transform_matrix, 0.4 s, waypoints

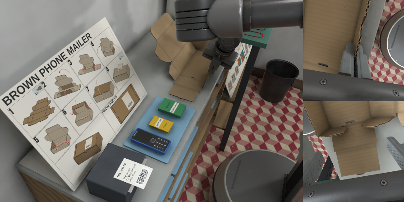R 474 -132 954, 0 -1 -100, 100 -2 0, 110. L 417 30 878, 21 -26 -94, -98 1 -22, 3. Base. Camera 281 895 1524, 29 -65 -70, -90 -43 2
right matrix: 0.020 1.000 0.002 0.474 1.000 -0.020 -0.006 -0.132 -0.006 0.002 -1.000 0.954; gripper: 0.110
left matrix: -0.070 -0.975 0.209 0.417 -0.966 0.014 -0.259 0.030 0.249 -0.220 -0.943 0.878; gripper: 0.003
base: 0.000 0.000 0.000

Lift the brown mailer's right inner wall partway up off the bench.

right matrix: 0.016 0.997 0.078 0.449 0.992 -0.025 0.120 -0.097 0.122 0.075 -0.990 0.964; gripper: 0.071
left matrix: -0.067 -0.978 0.197 0.418 -0.966 0.014 -0.259 0.031 0.250 -0.208 -0.946 0.874; gripper: 0.000
